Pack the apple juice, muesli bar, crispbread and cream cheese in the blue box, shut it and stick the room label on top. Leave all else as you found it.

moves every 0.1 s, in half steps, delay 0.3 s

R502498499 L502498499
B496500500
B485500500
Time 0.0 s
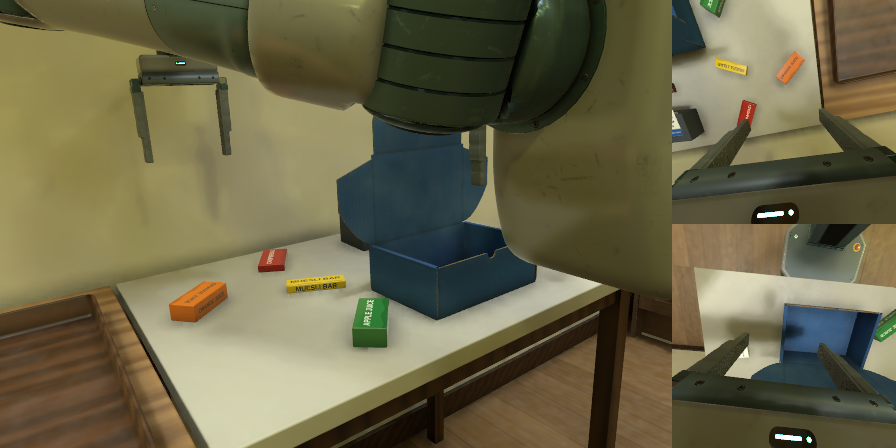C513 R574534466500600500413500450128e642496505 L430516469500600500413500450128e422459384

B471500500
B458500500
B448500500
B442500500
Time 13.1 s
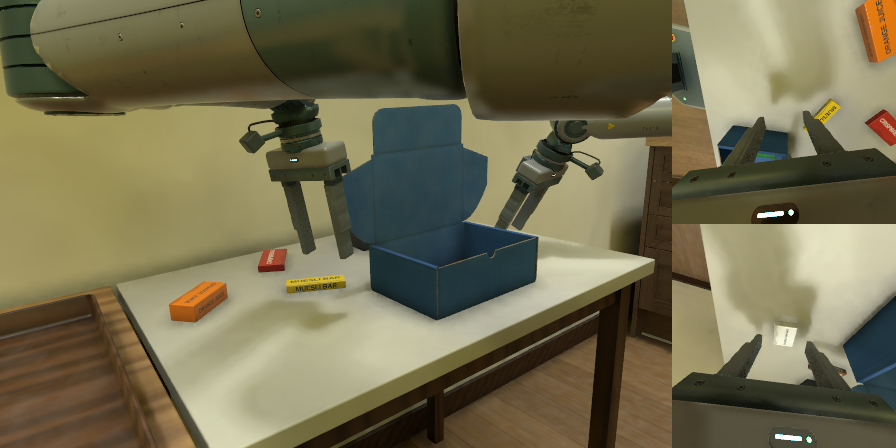C513 R590569506468588535426500433081e690507452 L490555435515599508426506567070e448483351

L490508556508548497500
L492510559506548498500
L492514562507546500500
L492518562509546498500
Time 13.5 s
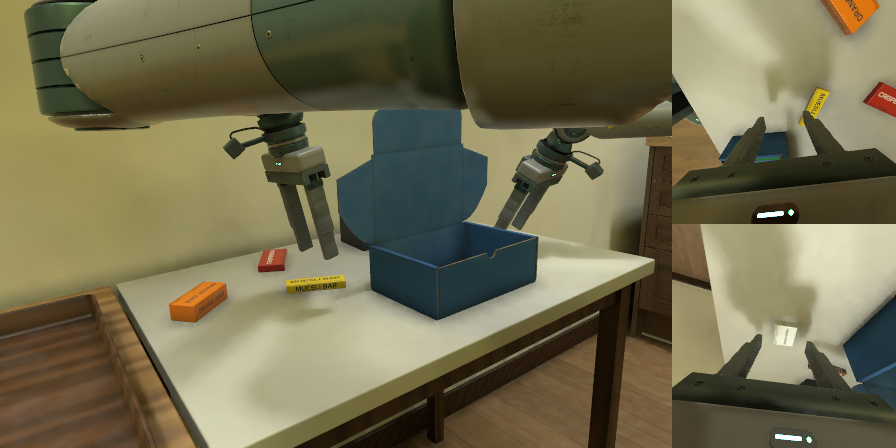C513 R589569506469588535426500433081e690507452 L487556443520598506448505585070e451486355

L494534558509544498500
L493550550506540498500e558532559
L495560534504528499500e546532543
L496558518
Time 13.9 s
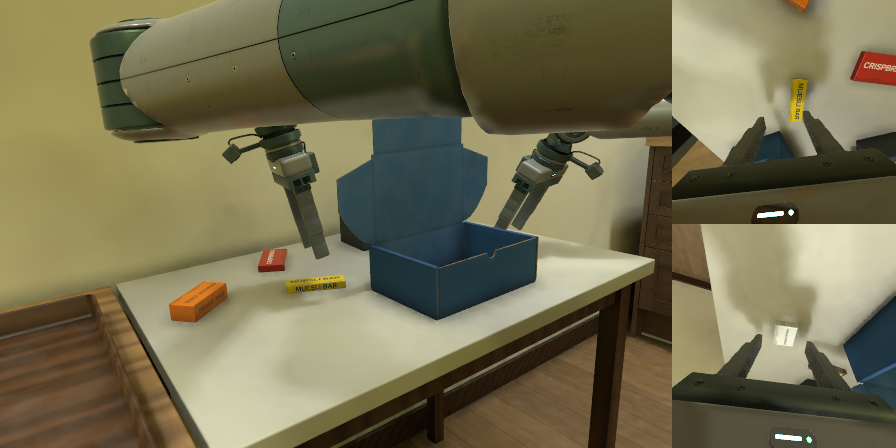C513 R590569506469588535426500433081e690507452 L485559454523597504473502596070e458490365

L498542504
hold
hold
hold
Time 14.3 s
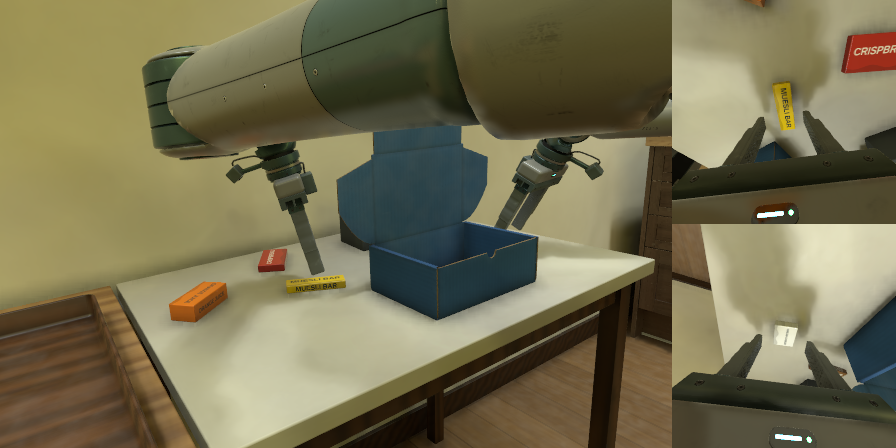C513 R590569506468588535426500433081e690507452 L485569460524597502488501599070e465495372

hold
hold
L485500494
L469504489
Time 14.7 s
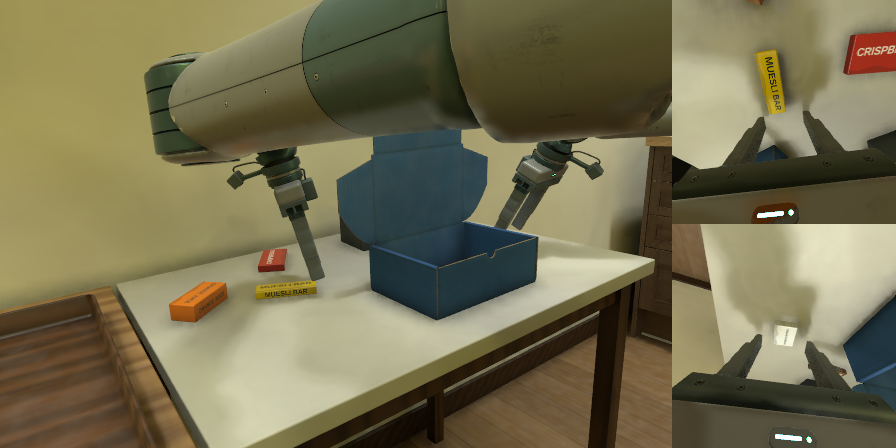C513 R590569506468588535426500433081e690507452 L485570460524597503488500599070e465496373

L462514486
L465524487
L476530491
L488532494
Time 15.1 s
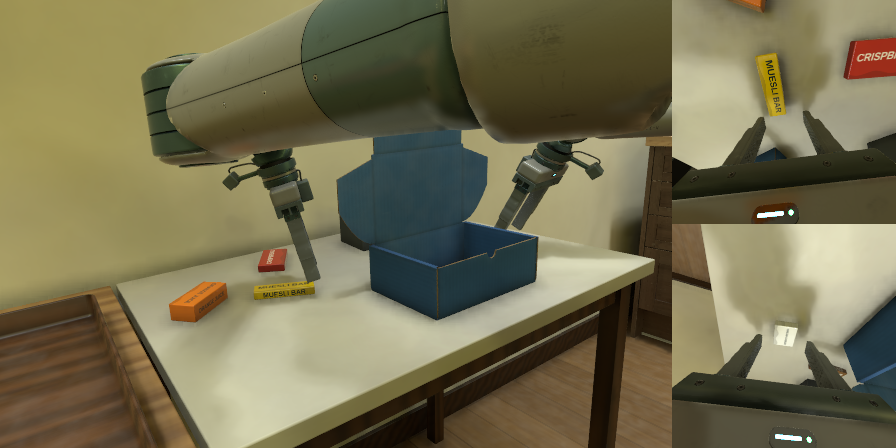C513 R590569506468588535426500433081e690507452 L482571459524597503488500599070e465497372

L496522495
hold
hold
L500498497500500500472
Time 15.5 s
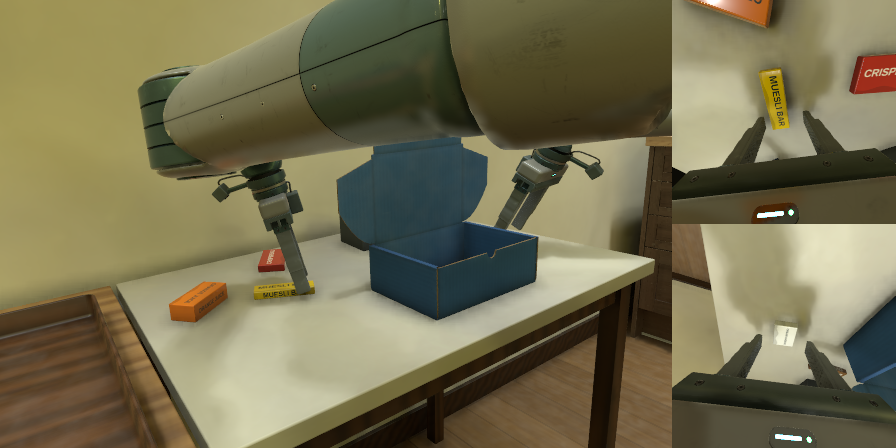C513 R590569506468588535426500433081e690507452 L478576458524597503488500599070e464499371

hold
hold
hold
L499498498500500500489
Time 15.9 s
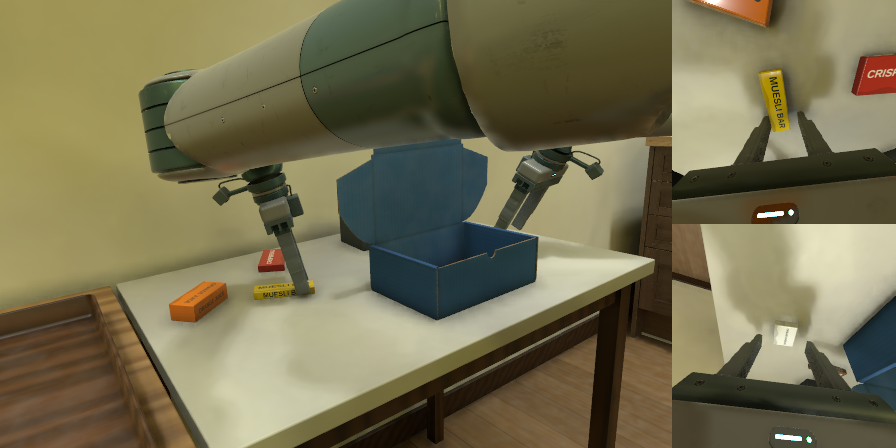C513 R590569506468588535426500433081e690507452 L478577458524597503488500599050e464500371

hold
hold
L499498496
L499498496503500500497
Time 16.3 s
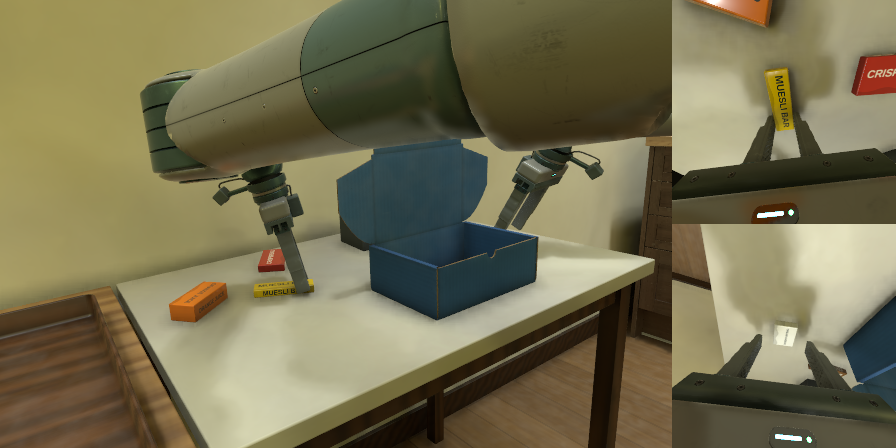C513 R590569506468588535426500433081e690507452 L478577458524597502488500599034e464500371

L499498496503500500497
L500498497500500500497
hold
hold
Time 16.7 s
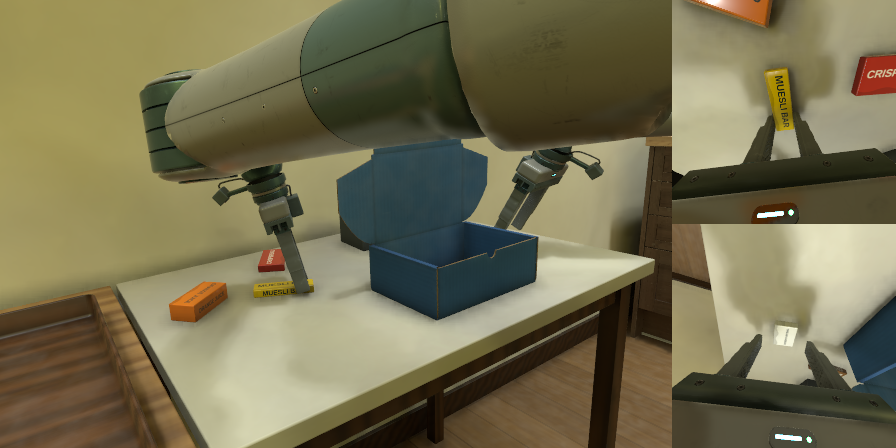C513 R590569506468588535426500433081e690507452 L478577458524597503488500599034e464500371

hold
L500498497501500502536
hold
hold
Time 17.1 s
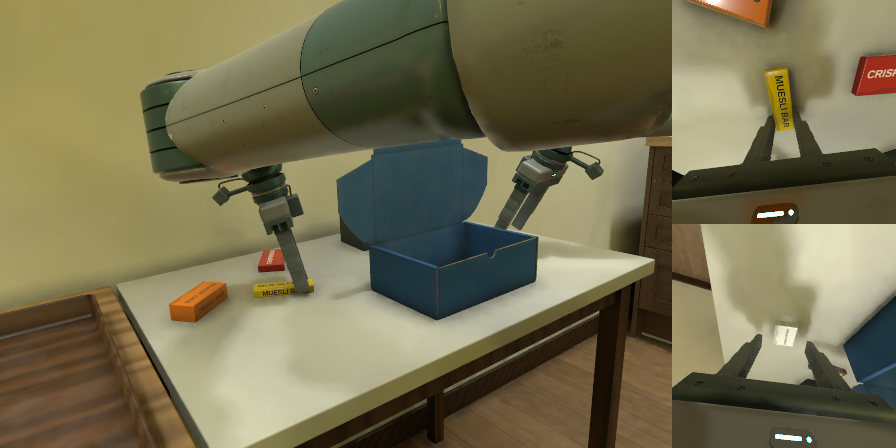C513 R590569506468588535426500433081e690507452 L478577458524597502488500599034e464500371

hold
L499490496
L500476497
L500464497
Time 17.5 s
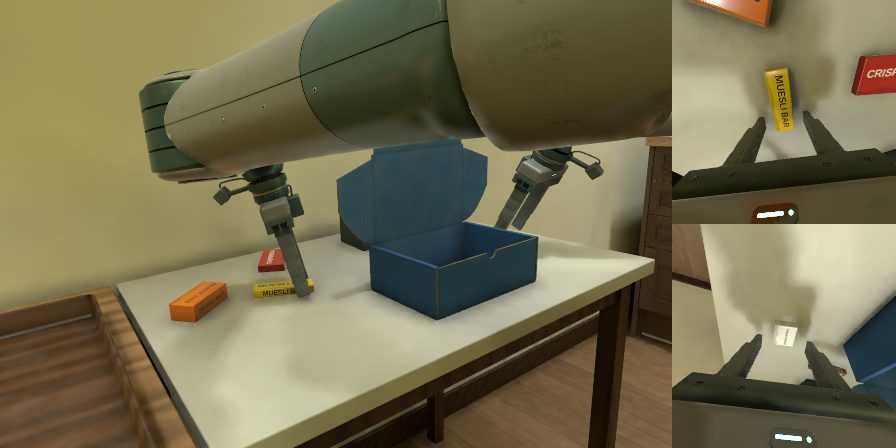C513 R590569506468588535426500433081e690507452 L478577458523597503488500599070e464500371

L499460498
L500468497
L500480497
hold
